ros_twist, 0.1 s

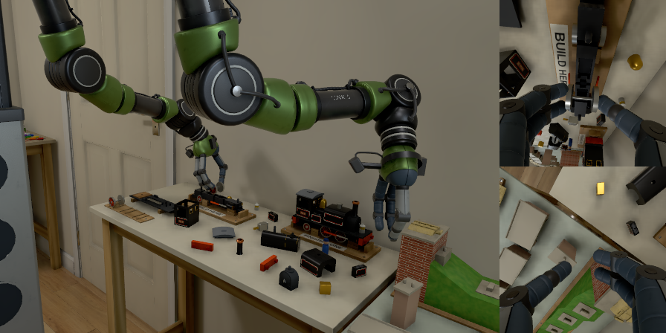R 426 -442 169, 0 0 -100, 77 64 0, 25, tips 0 -22 145, 12 20 147, -12 20 147. L 575 157 86, -3 -41 -91, 100 -2 -2, 31, tips 0 24 145, 12 -25 146, -12 -25 146. Base. Camera -269 -682 452, 74 62 -25, 65 -76 4

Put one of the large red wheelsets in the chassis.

right_twist: {linear: {x: 0.000, y: 0.000, z: 0.000}, angular: {x: 0.00, y: 0.00, z: 0.00}}
right_gripper: {position: 0.025}
right_thumb: {thumb_x: 0.000, thumb_y: 0.000, thumb_z: 0.000}
right_index: {index_x: 0.000, index_y: 0.000, index_z: 0.000}
right_middle: {middle_x: 0.000, middle_y: 0.000, middle_z: 0.000}
left_twist: {linear: {x: -0.002, y: 0.001, z: -0.039}, angular: {x: 0.00, y: 0.00, z: 0.00}}
left_gripper: {position: 0.017}
left_thumb: {thumb_x: 0.000, thumb_y: 0.000, thumb_z: 0.000}
left_index: {index_x: 0.000, index_y: 0.000, index_z: 0.000}
left_middle: {middle_x: 0.000, middle_y: 0.000, middle_z: 0.000}
cmd_vel: {linear: {x: 0.000, y: 0.000}, angular: {z: 0.00}}
